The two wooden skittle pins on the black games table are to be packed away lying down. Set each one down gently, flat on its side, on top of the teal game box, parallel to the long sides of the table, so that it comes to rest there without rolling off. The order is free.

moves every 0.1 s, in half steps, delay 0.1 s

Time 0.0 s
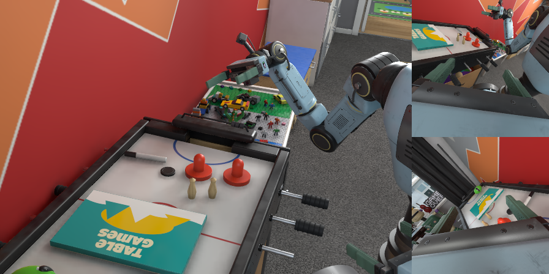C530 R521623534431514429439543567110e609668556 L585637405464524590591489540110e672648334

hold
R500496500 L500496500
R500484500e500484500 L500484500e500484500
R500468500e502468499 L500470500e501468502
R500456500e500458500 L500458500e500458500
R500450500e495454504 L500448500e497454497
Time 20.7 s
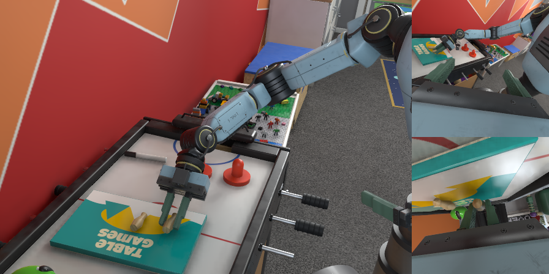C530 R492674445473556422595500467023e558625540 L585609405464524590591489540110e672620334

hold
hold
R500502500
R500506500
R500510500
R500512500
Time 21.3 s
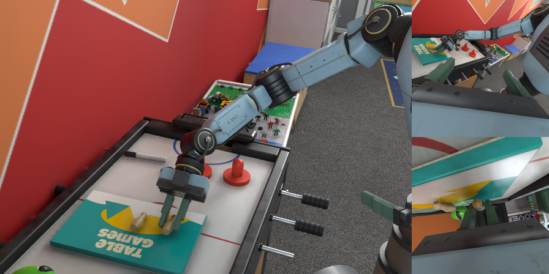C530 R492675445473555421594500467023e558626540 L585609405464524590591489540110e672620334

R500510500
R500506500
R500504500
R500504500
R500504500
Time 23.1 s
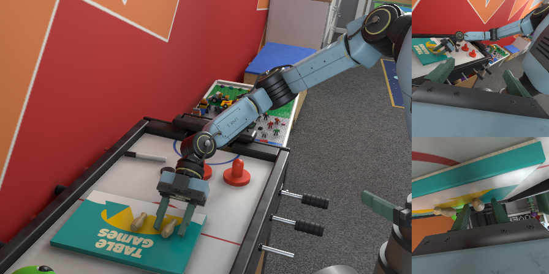C530 R492677445473555421594500467048e559627539 L585609405464524590591489540110e672620334

R505468511
R512450517500500500507
R522438521
R534436526500500500509
R543436531
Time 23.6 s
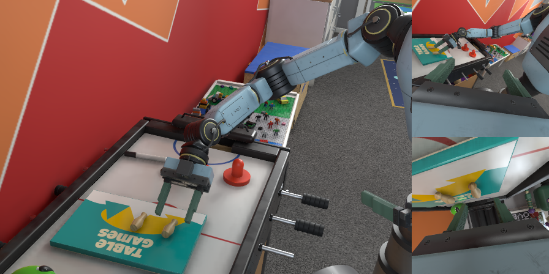C530 R495667449472555421594500467060e559621547 L585609405464524590591489540110e672620334

R544442530
R545450528
R542456525
R536462521
R524472514
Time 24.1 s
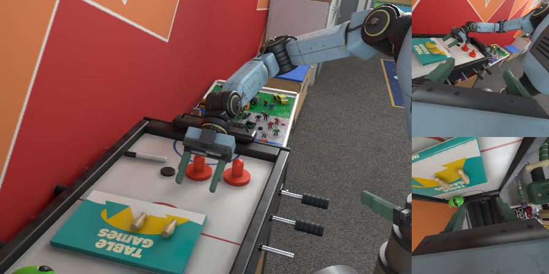C530 R507652457472555421594500467069e563609562 L585609405464524590591489540110e672620334

R509488505
hold
hold
R500500500
hold
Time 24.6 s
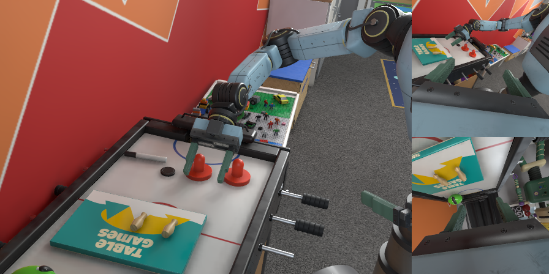C530 R510649459473555421594500467069e564606565 L585609405464524590591489540110e672620334

hold
hold
hold
hold
hold
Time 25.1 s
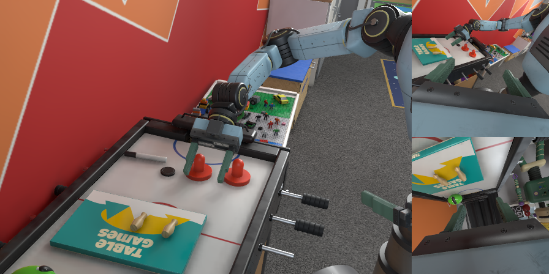C530 R510649459473555421594500467069e564606565 L585609405464524590591489540110e672620334

hold
hold
hold
hold
hold
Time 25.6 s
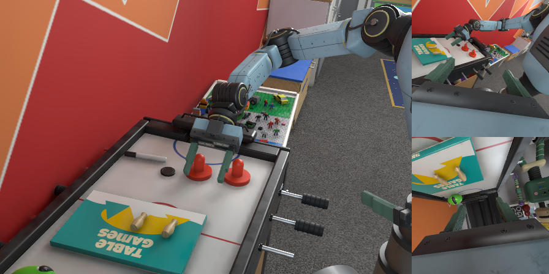C530 R510649459473555421594500467069e564606565 L585609405464524590591489540110e672620334

done
